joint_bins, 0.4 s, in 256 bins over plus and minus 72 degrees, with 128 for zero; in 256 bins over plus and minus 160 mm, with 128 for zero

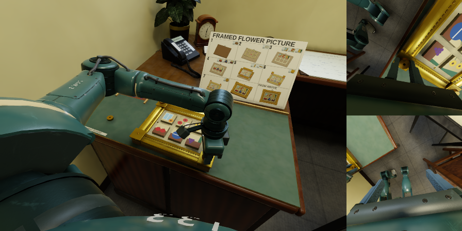R joints 116 50 -92 116 -67 98 -112, 374 -185 1047, 0 0 -100, 0 -100 0, 110. L joints 76 42 -90 113 76 -85 -164, 399 147 816, 0 0 -100, 83 56 0, 26. Torso joints 339. Base. Head 37 43. Camera 96 50 1272, 58 44 -68, 61 -80 0

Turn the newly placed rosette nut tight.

128 128 128 128 128 128 128 255 125 128 132 128 127 125 189 93 128 128 128 128 128 128
